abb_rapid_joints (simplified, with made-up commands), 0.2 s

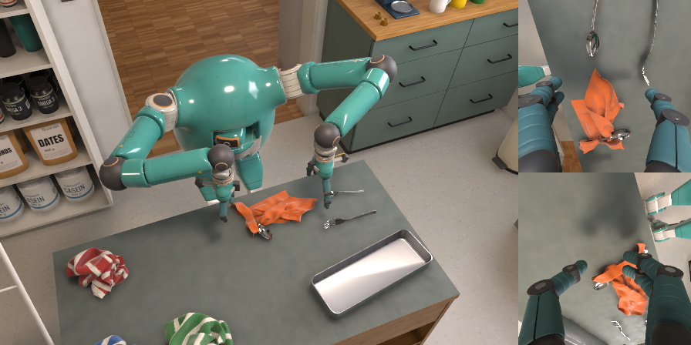R joints 114 62 -61 111 104 -101 -80, 448 -119 970, -1 1 -100, -92 38 1, 51, tips 0 -34 145, 12 34 146, -12 34 147. L joints 143 75 -106 114 -65 79 58, 453 187 959, -1 1 -100, 100 -6 -1, 120, tips 0 69 146, 12 -68 147, -12 -68 147. Torso joints 386. Base. Camera 1274 -280 2101, -62 20 -76, 32 95 -1
T_ROB_R: MoveAbsJ [113.5,61.6,-61.3,111.3,104.0,-100.6,-79.9], v10, fine, tool0;
T_ROB_R: g_MoveTo 50.7;
T_ROB_R: Set_thumb [0.0,-34.0,145.1];
T_ROB_R: Set_index [11.5,34.1,146.3];
T_ROB_R: Set_middle [-11.5,33.6,146.5];
T_ROB_L: MoveAbsJ [143.4,74.8,-105.5,114.5,-65.4,78.5,58.4], v10, fine, tool0;
T_ROB_L: g_MoveTo 120.3;
T_ROB_L: Set_thumb [0.0,69.1,145.6];
T_ROB_L: Set_index [11.5,-68.2,146.9];
T_ROB_L: Set_middle [-11.5,-68.4,146.9];
Set_torso [385.8];
Set_base [0.0,0.0,0.0];

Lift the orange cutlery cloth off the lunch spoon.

T_ROB_R: MoveAbsJ [113.6,61.8,-61.4,112.4,104.3,-100.2,-75.6], v30, fine, tool0;
T_ROB_R: g_MoveTo 42.4;
T_ROB_R: Set_thumb [0.0,-30.2,145.2];
T_ROB_R: Set_index [11.5,29.1,146.3];
T_ROB_R: Set_middle [-11.5,28.6,146.5];
T_ROB_L: MoveAbsJ [142.4,72.3,-104.3,112.7,-64.9,78.4,54.6], v80, fine, tool0;
T_ROB_L: g_MoveTo 113.8;
T_ROB_L: Set_thumb [0.0,66.2,145.7];
T_ROB_L: Set_index [11.5,-64.2,146.9];
T_ROB_L: Set_middle [-11.5,-64.9,147.1];
Set_base [0.0,-0.1,0.0];
